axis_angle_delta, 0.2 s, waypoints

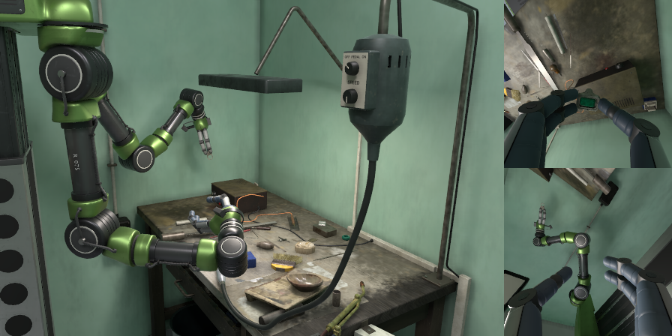R 379 -152 237, -27 96 1, -77 -21 -60, 45, tips 0 -31 145, 12 30 147, -12 31 147. L 573 466 270, 19 -23 -96, 39 91 -14, 27, tips 0 22 145, 12 -22 146, -12 -22 146. Base. Camera 83 -1252 645, 36 90 -25, 93 -37 1

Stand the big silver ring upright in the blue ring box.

right position: 0.0 -0.1 0.0; gripper: 4.6; thumb: 0.0 0.0 0.0; index: 0.0 0.0 0.0; middle: 0.0 0.0 0.0
left position: 0.0 0.0 0.1; gripper: 1.2; thumb: 0.0 -1.6 -0.6; index: 0.0 1.2 -0.3; middle: 0.0 1.5 -0.5
base: 0.2 0.6 -1.6
